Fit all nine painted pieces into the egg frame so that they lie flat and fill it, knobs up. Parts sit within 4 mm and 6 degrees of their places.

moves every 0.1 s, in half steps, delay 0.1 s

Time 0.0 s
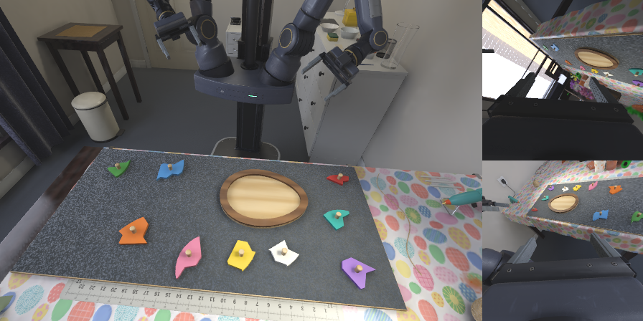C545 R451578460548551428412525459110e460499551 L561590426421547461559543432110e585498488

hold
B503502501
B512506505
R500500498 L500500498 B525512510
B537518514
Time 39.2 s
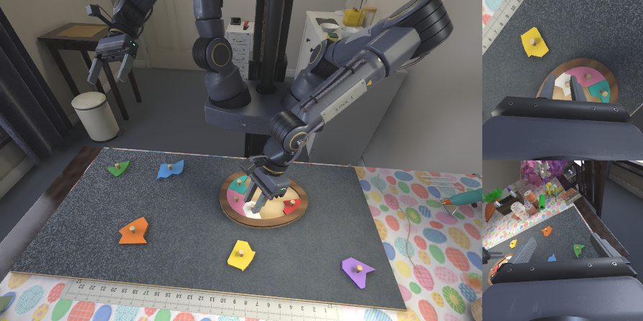C545 R407578400484552416409525532110e469495473 L508629331469594484454500589029e587537372

L473496393500560500500
L475502407498554500500
L483504432498542500500
L489502455498528500500
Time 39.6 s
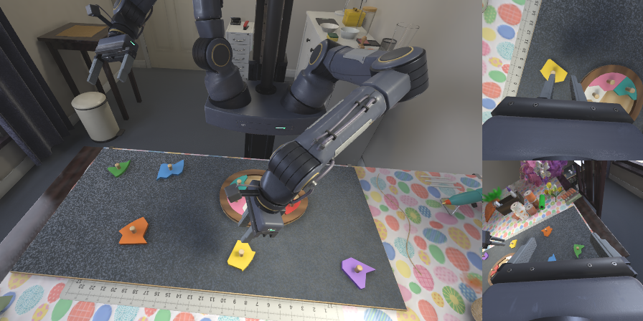C545 R407578400484552416409525532110e469495473 L503630312466594498491499600029e580556364

L494500477498514500500
hold
L502498500
hold
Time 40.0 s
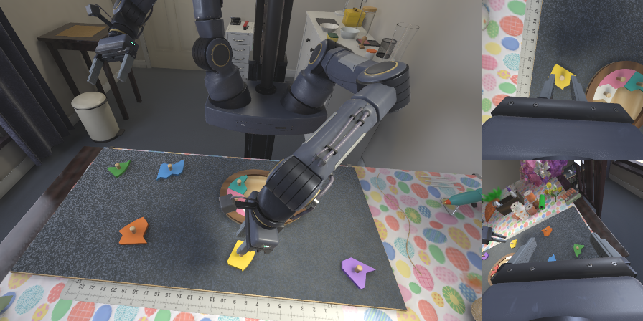C545 R407578400484552416409525532110e469495473 L502630309466594500497499600029e577559363

hold
hold
L502516502
L502534502
L502550502e501534494
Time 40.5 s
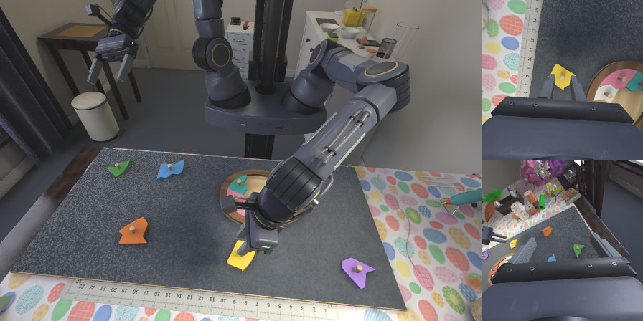C545 R407578400484552416409525532110e469495473 L502633309466594499497499600029e577561363

L502552502
L502550502
L502538502
L502520502
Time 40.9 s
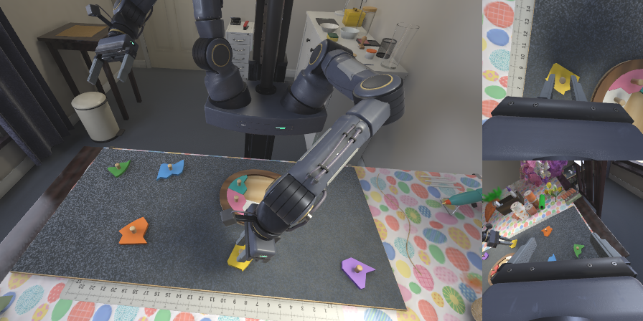C545 R407578400484552416409525532110e469495473 L502643309466594499497499600029e577567362

hold
hold
L502498502498500500470
hold
hold
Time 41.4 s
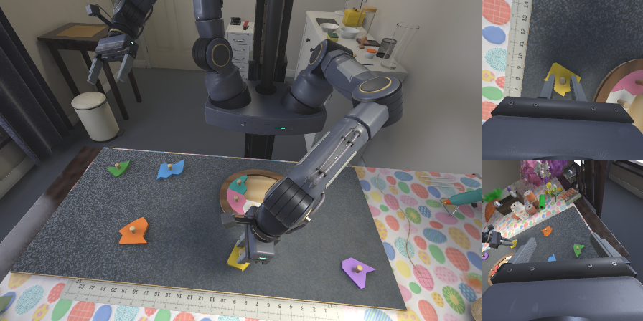C545 R407578400484552416409525532110e469495473 L502644309466594499497500600029e577567362

L500498500
hold
hold
hold
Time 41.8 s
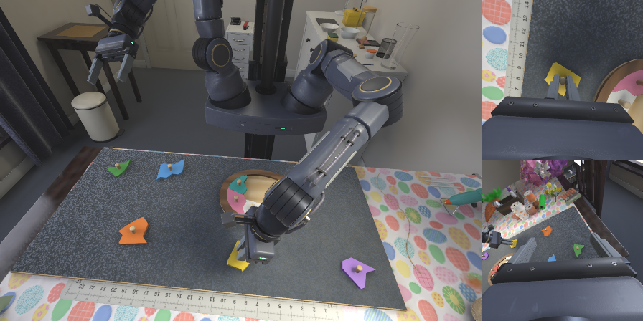C545 R407578400484552416409525532110e469495473 L502644309466594499497500600012e577567362

L502498502
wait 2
L502482502
L502462504500496502500
L503440514500484502500
L507430529500468500500
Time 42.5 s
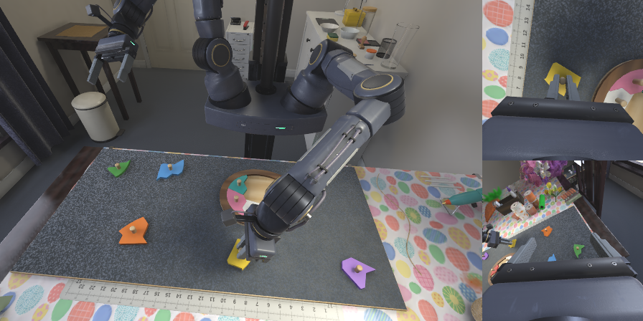C545 R407578400484552416409525532110e469495473 L502640309465594498495500600012e579562363

L510440543500454500500
L511462551502444500500e521420526
L513482554502438500500e509422531
L512492556502436500500e493422533
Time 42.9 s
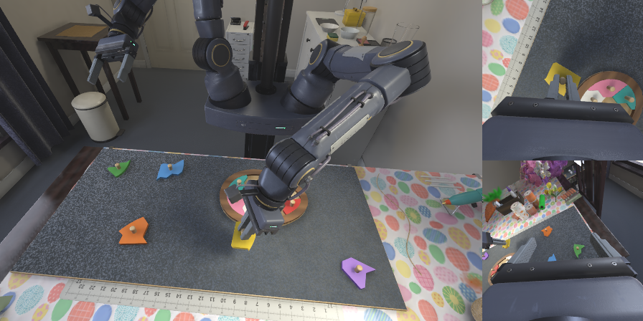C545 R407578400484552416409525532110e469495473 L504629318468594487462500592012e583544368

L512496556500436500500e476422538
L512498556500436500500
L512500556500436500500
L513500554502436500500
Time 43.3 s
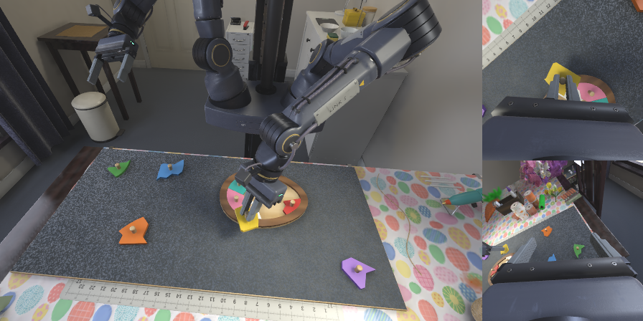C545 R407578400484552416409525532110e469495473 L507629329477594474425500566012e576529377

L514500556502436500500
L514500556500436500500
L512500556500436500500
L512500556500436500500e448474539
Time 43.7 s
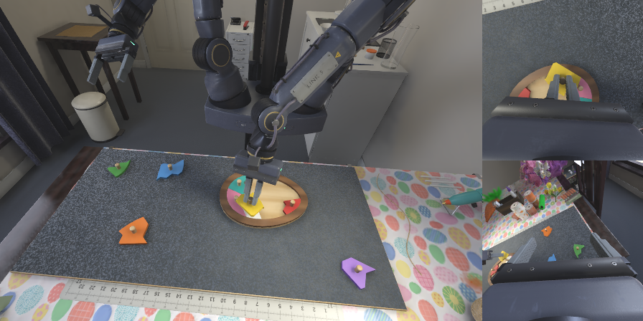C545 R407578400484552416409525532110e469495473 L509629340491594467404500527012e563519386

L514500556500436500500e454480534
L514502558500434500500
L514502558500436500500
L514506562500436500500
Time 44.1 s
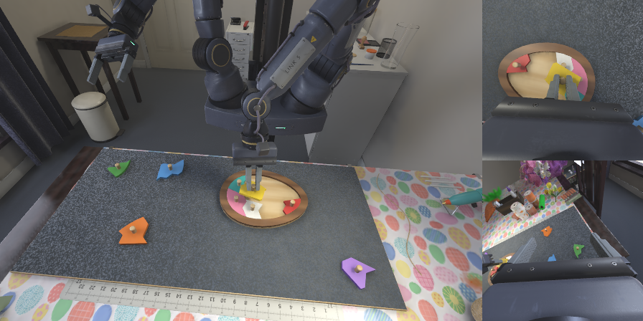C545 R407578400484552416409525532110e469495473 L512630351507594466402500482012e554515393

L516508562500444500500
L514512560500450500500
L511516551500464502500
L510516539500478500500
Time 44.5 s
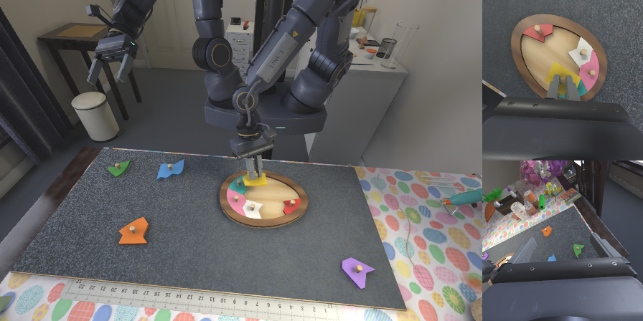C545 R407578400484552416409525532110e469495473 L514632363519594470416500446012e547514398

L506510523502490500500
L503504508
hold
hold
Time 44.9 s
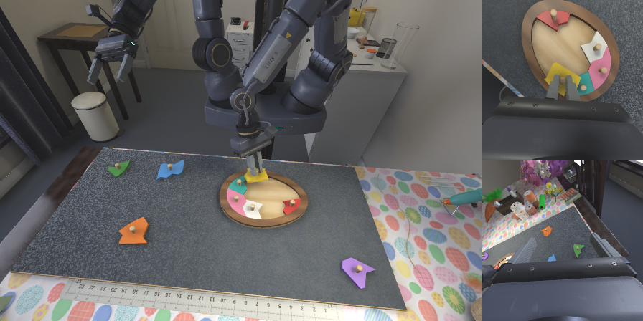C545 R407578400484552416409525532110e469495473 L515634367521594473420501441012e545515399

L502510500
L504522500
L504528500498498500500
L504524500
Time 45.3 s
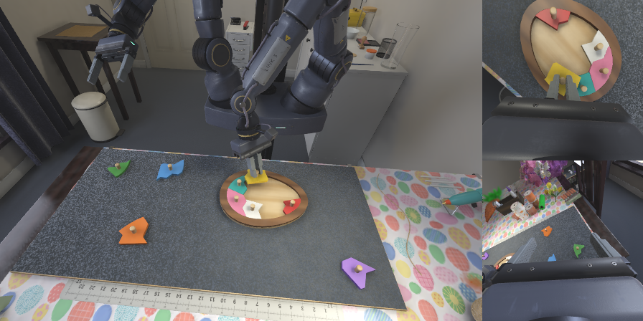C545 R407578400484552416409525532110e469495473 L515637367521594473420501441012e543517398

L502518500
L500514502
L498510504
L498506504
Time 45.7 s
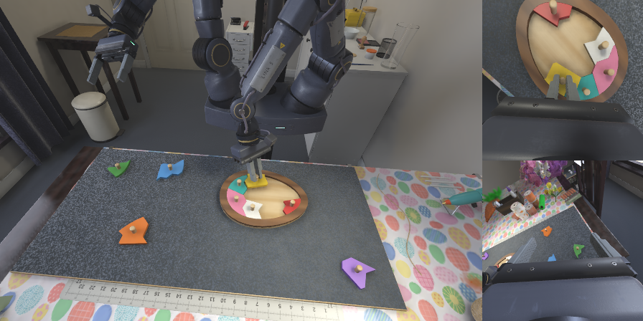C545 R407578400484552416409525532110e469495473 L515641367521594472420500440012e540519397

L500504504
L500504502
hold
hold
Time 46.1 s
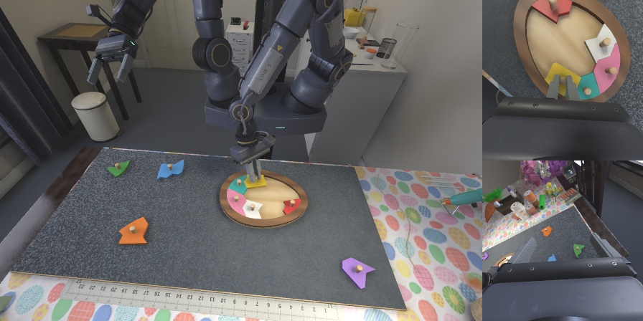C545 R407578400484552416409525532110e469495473 L515642367521594472420500440012e539519397

hold
L500498502500500500517
hold
hold
hold
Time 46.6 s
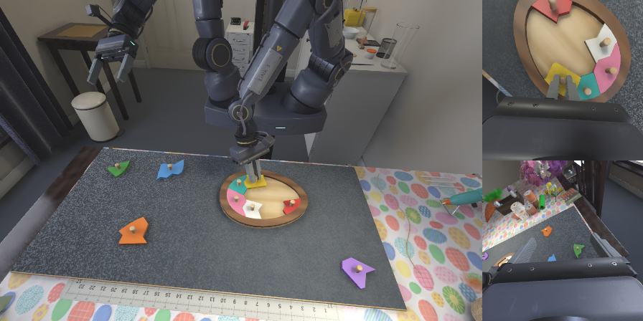C545 R407578400484552416409525532110e469495473 L515642367522594472420501440021e539519397

hold
hold
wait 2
L504482500
L508462497500504500500e534478501
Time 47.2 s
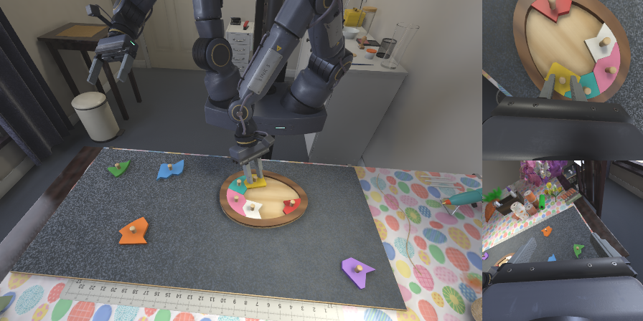C545 R407578400484552416409525532110e469495473 L515642367522594472420501440029e540519398

L520440480500512500500
L538432460500520500500
L561446432500534500500
L575476413500544500500
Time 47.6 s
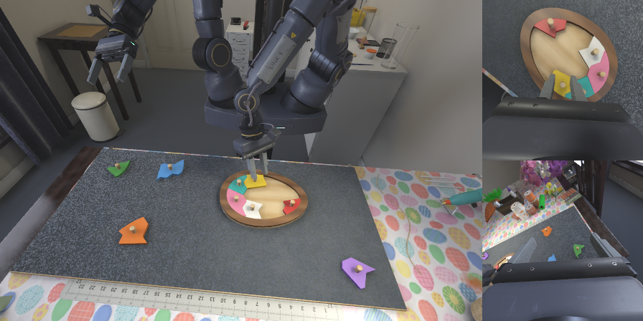C545 R407578400484552416409525532110e469495473 L520630361518594470414500449029e555512397

L584494404500548500500
L589500400500550500500
L586500402500550500500
L589500400498552500500
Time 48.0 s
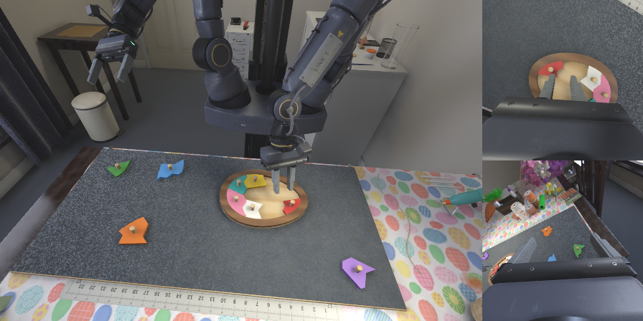C545 R407578400484552416409525532110e469495473 L537629341507594466402501480029e574513391

L586500402498552500500
L584502404500550500500
L586502402500550500500e620562470
L586502404500550500500
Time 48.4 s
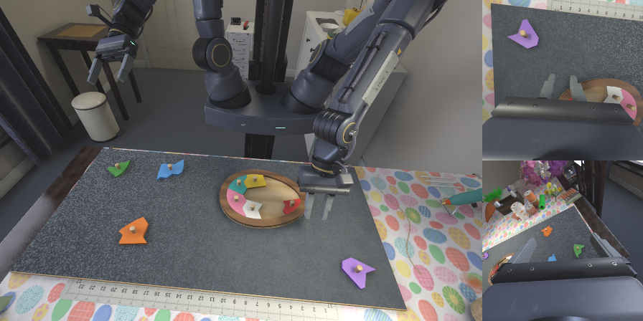C545 R407578400484552416409525532110e469495473 L554629321495594466401500516029e596522384

L581500412498546500500
L572500423498542500500
L552500443498532500500
L536500459500522500500
